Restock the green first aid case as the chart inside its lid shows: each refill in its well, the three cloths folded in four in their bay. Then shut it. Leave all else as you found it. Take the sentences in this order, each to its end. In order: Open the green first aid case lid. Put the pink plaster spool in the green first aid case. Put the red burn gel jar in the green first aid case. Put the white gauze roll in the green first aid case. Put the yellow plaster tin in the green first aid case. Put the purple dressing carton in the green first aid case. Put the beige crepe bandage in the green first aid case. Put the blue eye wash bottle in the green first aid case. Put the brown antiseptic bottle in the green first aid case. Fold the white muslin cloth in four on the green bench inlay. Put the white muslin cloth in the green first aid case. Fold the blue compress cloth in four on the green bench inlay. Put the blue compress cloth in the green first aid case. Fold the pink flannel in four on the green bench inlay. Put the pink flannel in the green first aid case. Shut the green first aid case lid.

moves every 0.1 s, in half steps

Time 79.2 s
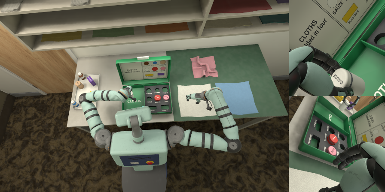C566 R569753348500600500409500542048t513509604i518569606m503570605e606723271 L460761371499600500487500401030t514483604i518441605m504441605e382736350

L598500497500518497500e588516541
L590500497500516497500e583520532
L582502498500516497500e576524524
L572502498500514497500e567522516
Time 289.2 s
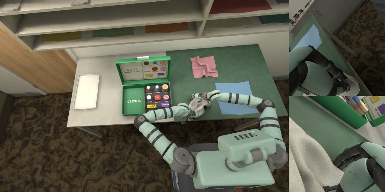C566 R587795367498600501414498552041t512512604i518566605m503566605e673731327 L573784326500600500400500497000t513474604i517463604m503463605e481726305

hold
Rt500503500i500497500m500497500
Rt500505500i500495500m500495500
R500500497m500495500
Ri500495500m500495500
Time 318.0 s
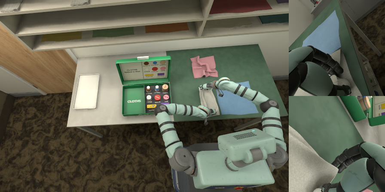C566 R606788388512596524402507521033t512517604i518562605m503562605e677729326 L609792334506600502406507466025t512479605i518442605m503442605e512731323

Rt501497500i500502500m500502500 Lt501502500i500498500m500498500
L499496498
R500494497i500502500
Rt500499500 L500496497t500501500
Rt500498500i500503500m500503500 Lt500502500i500498500m500498500
Ri500502500
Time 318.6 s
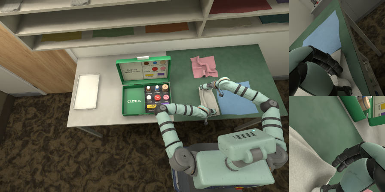C566 R607788388512596524402507521038t513514604i518564605m503564605e677729326 L609792334506600502406507466028t513481605i518440605m503440605e512731323

R499494498t500498500i500502500 L499494498t500502500i500498500m500498500
R499482498t500497500i500502500m500502500 L497484497t500502500i500498500m500498500
R499470496i500502500m500502500 L497474497t500502500i500498500m500498500
R499460496t500497500i500503500m500503500 L495466497t500503500i500497500m500497500
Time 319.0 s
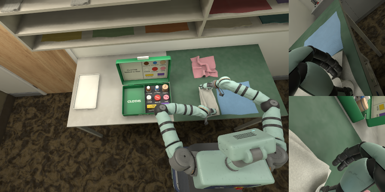C566 R606785388512596524402507521043t513512604i518567605m503567605e677727326 L608789334506600502406507466033t513483605i518438605m503438605e512729323

R500454497 L495460497i500498500
R500456497t500497500i500503500m500502500 L493460498t500503500i500497500m500497500
R500460497t500499500i500501500 L493462498
R505464496500502500500 L492464499500498500500i500499500
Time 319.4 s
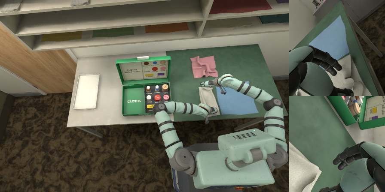C566 R606776388512596524402507521048t513509604i518570605m503570605e678723326 L607781334506600502406507466039t513486605i518435605m503435605e510722324

R508466493498506501500i500499500m500499500 L490468501500494500500
R512466490497510503500 L487470503500490500500
R518468487497514503500t500501500m501500500 L487468506498488501500
R521468485497518505500t500505500i500497500m500499500 L485468507498484501500
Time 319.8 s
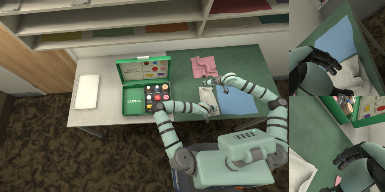C566 R609769387512597521404506528047t513509604i518569605m503569605e682718325 L604774335506600502409506459040t513487605i518434605m503434605e508717323

R525468483495520507500t500502500i500498500m500498500 L484468509500482503500
R530468480494522505500t500505500i500497500 L481470508498478504500
R533470477494526505500t500501500i500499500 L479470513497476503500
R536470477494528508500t500499500m500499500 L478470514497474503500
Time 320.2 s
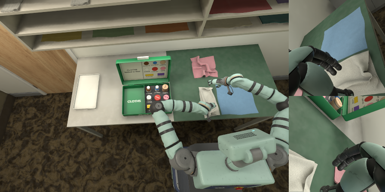C566 R616763382511598516411503545041t513513605i518566605m503567605e690713321 L600768338504600502417504445040t513487605i518434605m503434605e506711322

R537470476492530509500t500499500 L475470514498472504500
R542472475491532508500m500499500 L475472517498470504500
R543474473491532508500m500500501e535472470 L475472517498470504500
R536478477492528507500t500505500i500497500m500499500 L478478514500474503500
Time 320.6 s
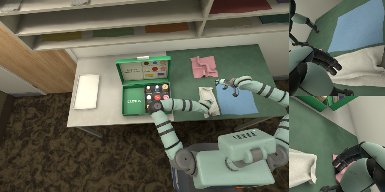C566 R625757377507599508424500565042t513512605i518566605m503567605e698707314 L594762342501600500431501427040t513487605i518434605m503434605e504705320

R524482482495520504500t500501500i500499500 L484484509500480503500
R512492490497510503500 L491490505
L497494500500498500500
hold
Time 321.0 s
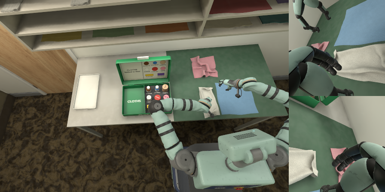C566 R629755375505600505431500572040t513514605i518565605m503566605e701705311 L592760343500600500438500421040t513487605i518434605m503434605e504703320

hold
R499496496
hold
hold
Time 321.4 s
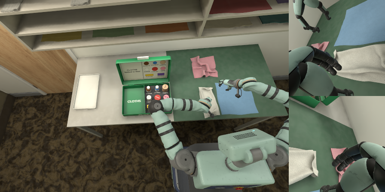C566 R629755375505600505430500572040t513514605i518565605m503566605e701705311 L592760343500600500438500421040t513487605i518434605m503434605e504703320

L497498497
hold
hold
hold
R504500483
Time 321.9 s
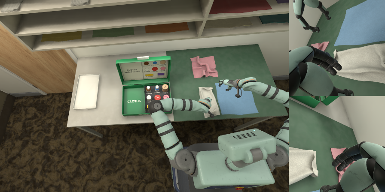C566 R629755375505600505430500572040t513514605i518565605m503566605e701705311 L592760343500600500438500421040t513487605i518434605m503434605e504703320

R510506465497498503500m500499500
R514512449495498504500
R515516437495498504500t500501500
R512520434495498504500
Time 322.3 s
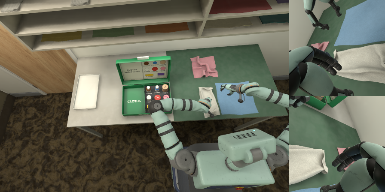C566 R631758364502600503429500571039t513513605i518565605m503565605e707705305 L592760343500600500438500421040t513487605i518434605m503434605e504703320

R510522438495496504500
R507524444i500499500
R504526446497498503500
R500528450497498503500m500499500
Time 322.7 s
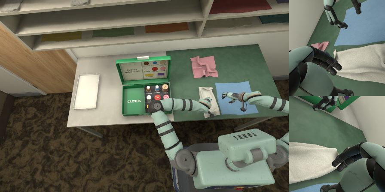C566 R633764352500600501428499569038t513514605i518565605m503565605e713706299 L592760343500600500438500421040t513487605i518434605m503434605e504703320

R498530454498498501500m500499500
R495532457
R493536458
R491538462501498502500i500499500
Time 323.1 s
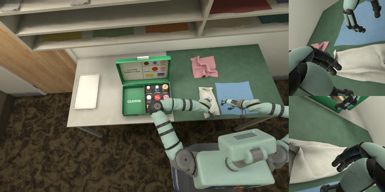C566 R632772342499600500427499569038t513514605i518564605m503564605e715710297 L592760343500600500438500421040t513487605i518434605m503434605e504703320

R488538468
R488530474
R489520481
R492510491503500500500
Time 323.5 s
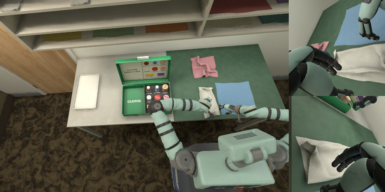C566 R630780337498600501427498568037t513514605i518564605m503564605e715715297 L592760343500600500438500421040t513487605i518434605m503434605e504703320

hold
R500498497500500500500
hold
L500500497500498500500
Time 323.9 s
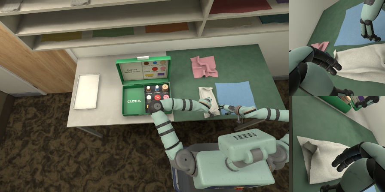C566 R630780337498600502427497568037t513514605i518564605m503564605e715715297 L592760343500600500438500421040t513487605i518434605m503434605e504703320

R499498498498508501500 L508510491502494499500
R499500498498516501500 L516522481500488497500m500501500
R499504498498524504500 L523534475499482496500
R497506500498528504500i500501500e495510510 L531544471500480494500i500501500
